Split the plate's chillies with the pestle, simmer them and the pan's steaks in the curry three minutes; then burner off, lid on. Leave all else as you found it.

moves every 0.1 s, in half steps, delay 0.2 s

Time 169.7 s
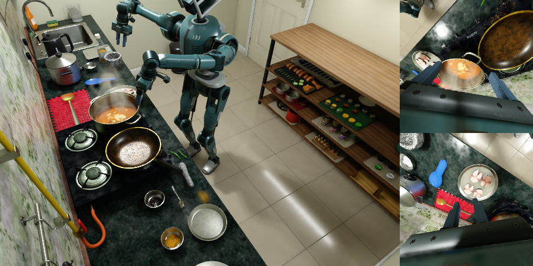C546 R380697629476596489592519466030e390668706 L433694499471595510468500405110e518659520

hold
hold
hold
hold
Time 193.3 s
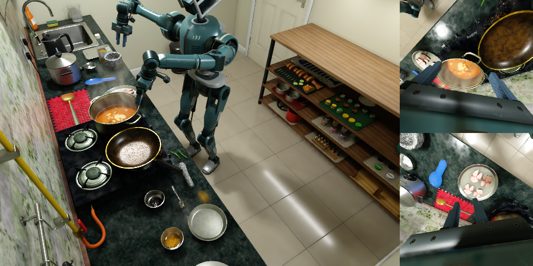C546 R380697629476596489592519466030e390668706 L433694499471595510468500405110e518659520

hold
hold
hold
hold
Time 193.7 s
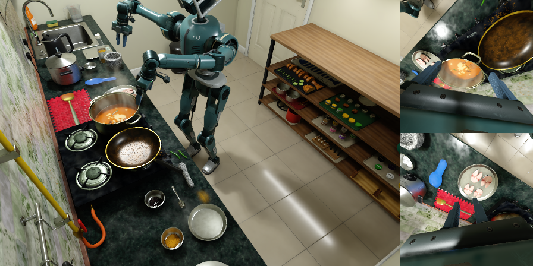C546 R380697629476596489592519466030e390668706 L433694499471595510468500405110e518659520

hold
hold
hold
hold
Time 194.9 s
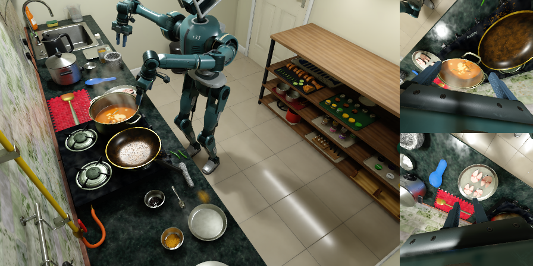C546 R380697629476596489592519466030e390668706 L433694499471595510468500405110e518659520

hold
hold
hold
hold
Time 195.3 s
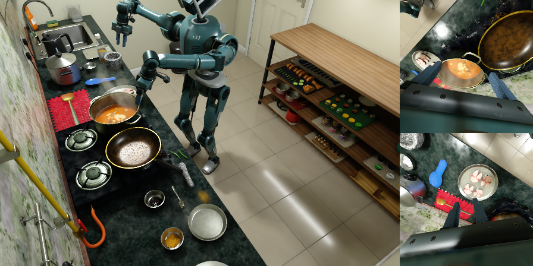C546 R380697629476596489592519466030e390668706 L433694499471595510468500405110e518659520

hold
hold
hold
hold
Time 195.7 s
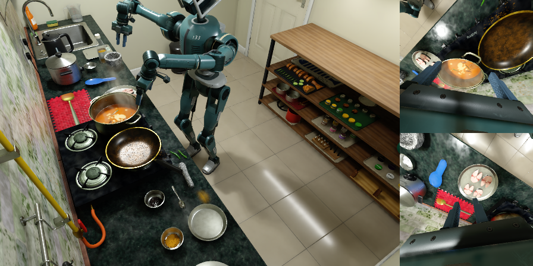C546 R380697629476596489592519466030e390668706 L433694499471595510468500405110e518659520

hold
hold
hold
hold
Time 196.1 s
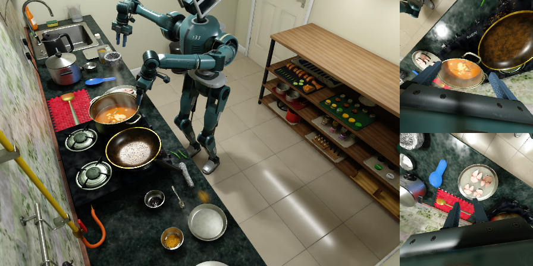C546 R380697629476596489592519466030e390668706 L433694499471595510468500405110e518659520

hold
hold
hold
hold
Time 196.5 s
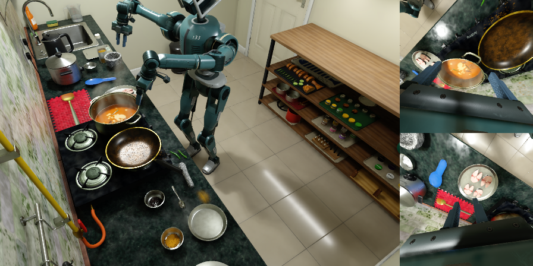C546 R380697629476596489592519466030e390668706 L433694499471595510468500405110e518659520

hold
hold
hold
hold
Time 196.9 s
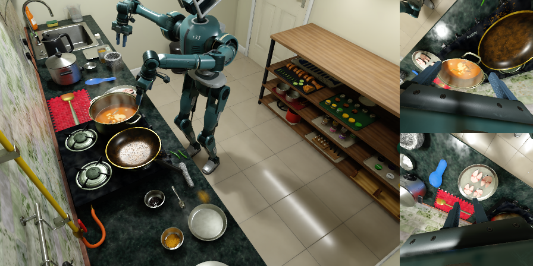C546 R380697629476596489592519466030e390668706 L433694499471595510468500405110e518659520

hold
hold
hold
hold
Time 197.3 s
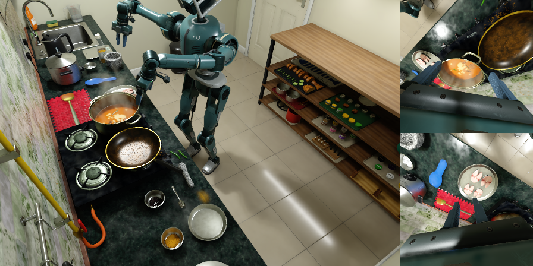C546 R380697629476596489592519466030e390668706 L433694499471595510468500405110e518659520

hold
hold
hold
hold
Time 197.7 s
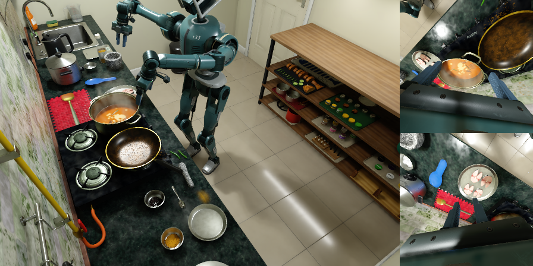C546 R380697629476596489592519466030e390668706 L433694499471595510468500405110e518659520

hold
hold
hold
hold
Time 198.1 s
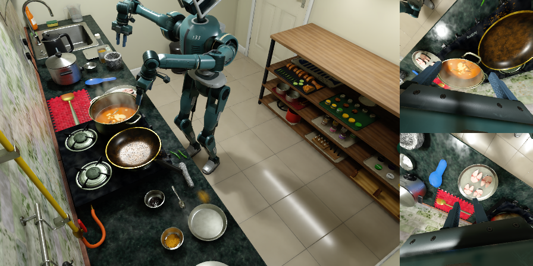C546 R380697629476596489592519466030e390668706 L433694499471595510468500405110e518659520

hold
hold
hold
hold
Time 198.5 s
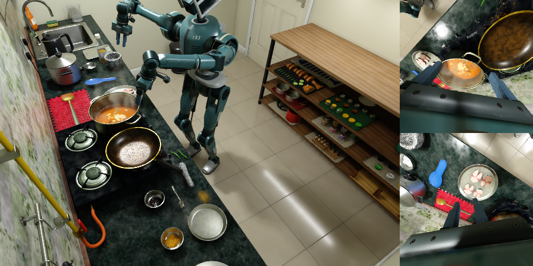C546 R380697629476596489592519466030e390668706 L433694499471595510468500405110e518659520

hold
hold
hold
hold
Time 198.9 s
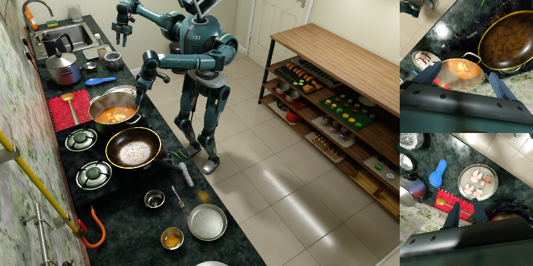C546 R380697629476596489592519466030e390668706 L433694499471595510468500405110e518659520

hold
hold
hold
hold
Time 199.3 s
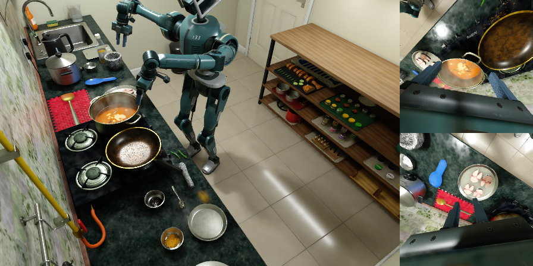C546 R380697629476596489592519466030e390668706 L433694499471595510468500405110e518659520

hold
hold
hold
hold
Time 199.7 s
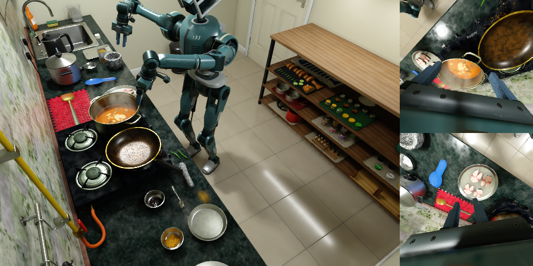C546 R380697629476596489592519466030e390668706 L433694499471595510468500405110e518659520

hold
hold
hold
hold
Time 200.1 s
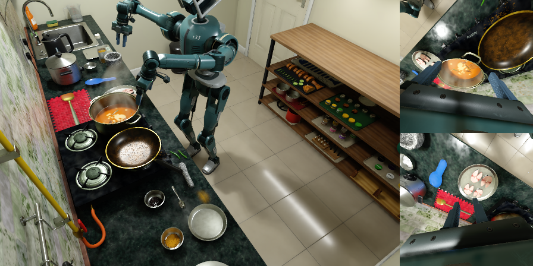C546 R380697629476596489592519466030e390668706 L433694499471595510468500405110e518659520

hold
hold
hold
hold
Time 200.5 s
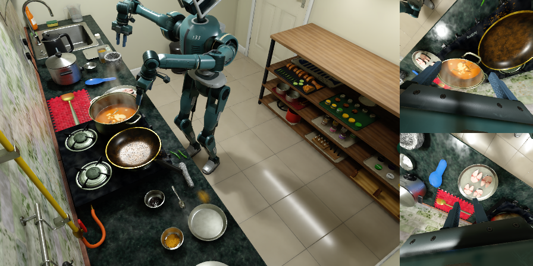C546 R380697629476596489592519466030e390668706 L433694499471595510468500405110e518659520

hold
hold
hold
hold
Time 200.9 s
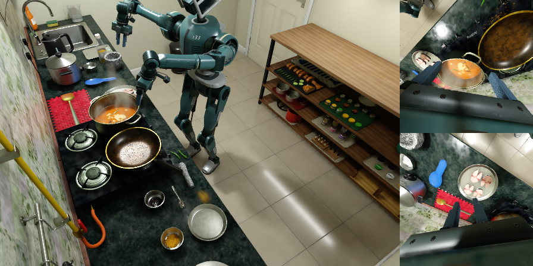C546 R380697629476596489592519466030e390668706 L433694499471595510468500405110e518659520

hold
hold
hold
hold
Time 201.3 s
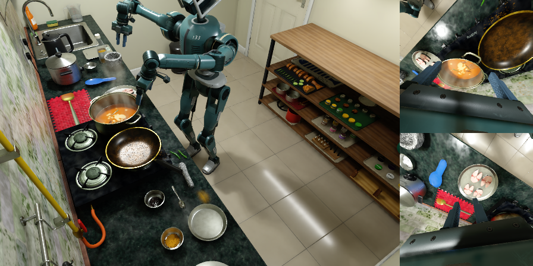C546 R380697629476596489592519466030e390668706 L433694499471595510468500405110e518659520

hold
hold
hold
hold
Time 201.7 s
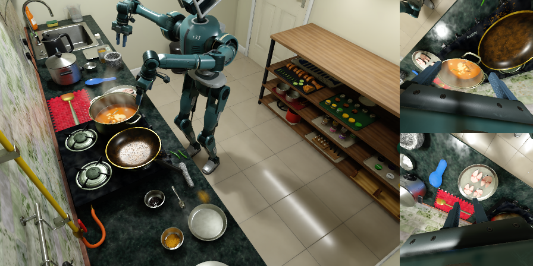C546 R380697629476596489592519466030e390668706 L433694499471595510468500405110e518659520

hold
hold
hold
hold
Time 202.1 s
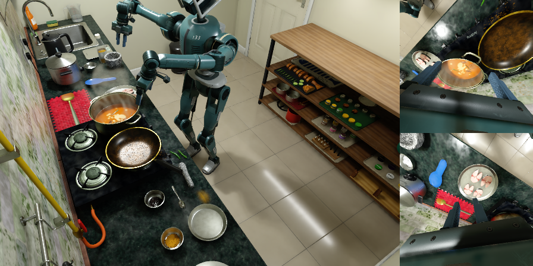C546 R380697629476596489592519466030e390668706 L433694499471595510468500405110e518659520

hold
hold
hold
hold
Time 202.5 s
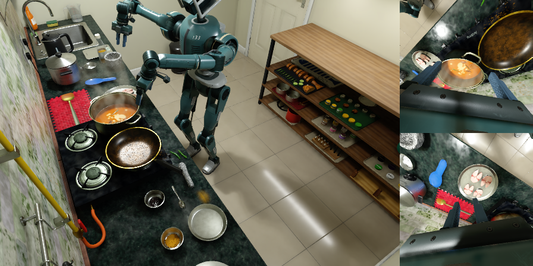C546 R380697629476596489592519466030e390668706 L433694499471595510468500405110e518659520

hold
hold
hold
hold
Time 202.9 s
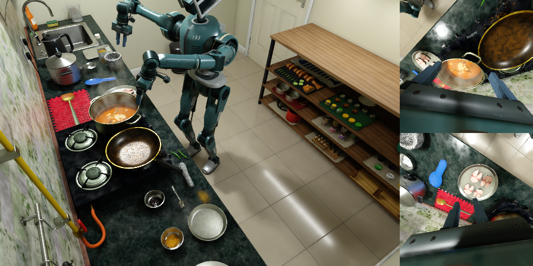C546 R380697629476596489592519466030e390668706 L433694499471595510468500405110e518659520

hold
hold
hold
hold
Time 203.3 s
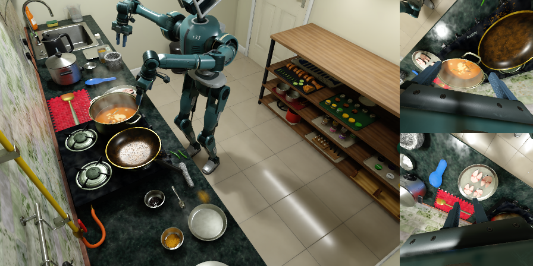C546 R380697629476596489592519466030e390668706 L433694499471595510468500405110e518659520

hold
hold
hold
hold
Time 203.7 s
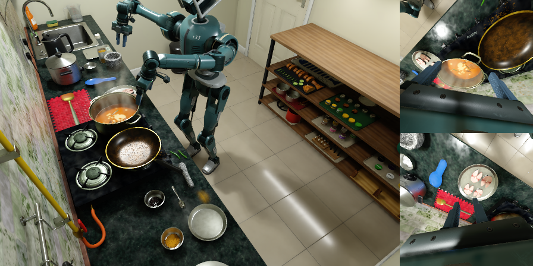C546 R380697629476596489592519466030e390668706 L433694499471595510468500405110e518659520

hold
hold
hold
hold
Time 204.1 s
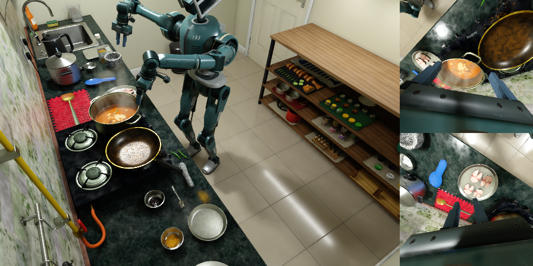C546 R380697629476596489592519466030e390668706 L433694499471595510468500405110e518659520

hold
hold
hold
hold
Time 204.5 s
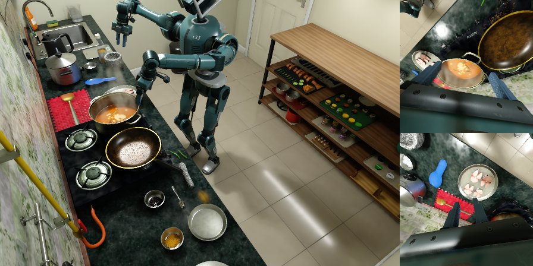C546 R380697629476596489592519466030e390668706 L433694499471595510468500405110e518659520

hold
hold
hold
hold
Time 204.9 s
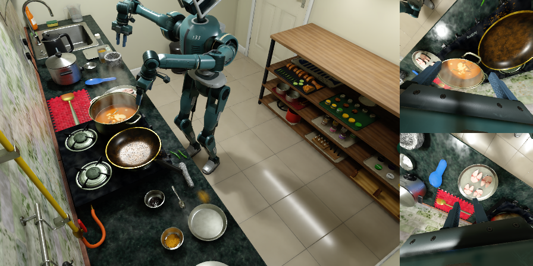C546 R380697629476596489592519466030e390668706 L433694499471595510468500405110e518659520

hold
hold
hold
hold
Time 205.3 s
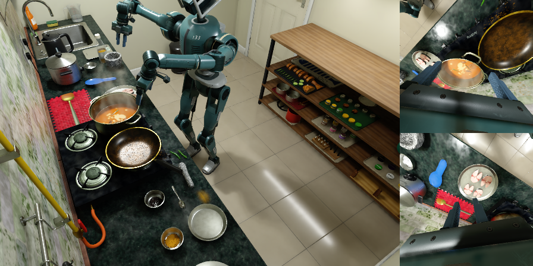C546 R380697629476596489592519466030e390668706 L433694499471595510468500405110e518659520

hold
hold
hold
hold
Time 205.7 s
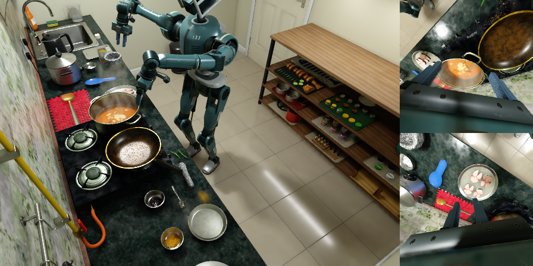C546 R380697629476596489592519466030e390668706 L433694499471595510468500405110e518659520

hold
hold
hold
hold
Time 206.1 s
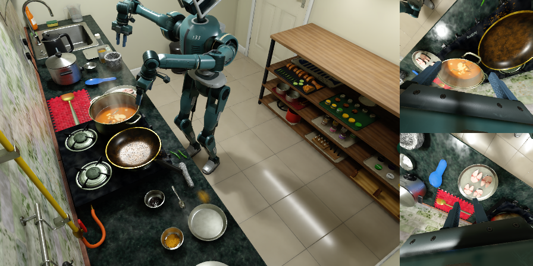C546 R380697629476596489592519466030e390668706 L433694499471595510468500405110e518659520

hold
hold
hold
hold
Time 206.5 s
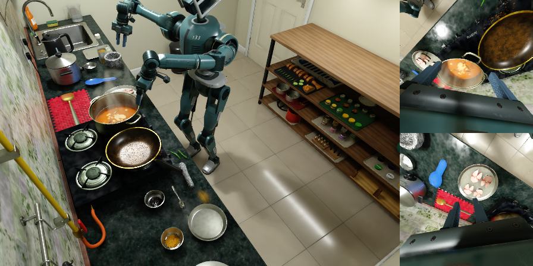C546 R380697629476596489592519466030e390668706 L433694499471595510468500405110e518659520

hold
hold
hold
hold
